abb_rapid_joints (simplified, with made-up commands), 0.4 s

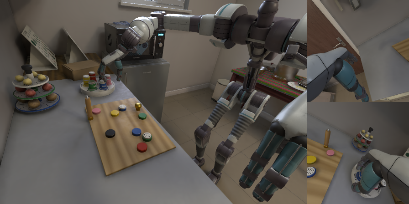R joints 106 78 -92 114 49 -63 68, 688 -462 937, 0 0 -100, 94 -35 0, 53, tips 21 21 153, 30 94 154, 6 95 154. L joints 82 60 -42 115 56 -86 42, 722 318 1078, 0 0 -100, -100 0 0, 119, tips 22 14 152, 30 -130 154, 6 -130 154. Torso joints 455. Base. Camera 1030 312 1311, -56 -63 -53, -78 61 10
T_ROB_R: MoveAbsJ [106.1,78.0,-91.6,113.9,49.4,-63.2,68.2], v10, fine, tool0;
T_ROB_R: g_MoveTo 52.9;
T_ROB_R: Set_thumb [21.1,21.2,153.4];
T_ROB_R: Set_index [30.1,94.3,154.3];
T_ROB_R: Set_middle [6.0,94.7,154.2];
T_ROB_L: MoveAbsJ [81.9,59.8,-41.9,115.2,56.0,-86.1,42.3], v10, fine, tool0;
T_ROB_L: g_MoveTo 119.0;
T_ROB_L: Set_thumb [21.6,13.5,151.9];
T_ROB_L: Set_index [29.9,-129.7,153.6];
T_ROB_L: Set_middle [5.8,-130.2,154.5];
Set_torso [454.8];
Set_base [0.0,0.0,0.0];

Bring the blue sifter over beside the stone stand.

T_ROB_R: MoveAbsJ [104.7,65.6,-92.8,115.7,42.8,-78.2,90.6], v300, fine, tool0;
T_ROB_R: Set_thumb [21.3,20.9,153.5];
T_ROB_R: Set_index [30.1,94.4,154.3];
T_ROB_R: Set_middle [6.0,94.8,154.2];
T_ROB_L: MoveAbsJ [81.9,59.7,-41.8,115.2,56.0,-86.1,42.3], v10, fine, tool0;
Set_base [0.1,-0.2,0.0];
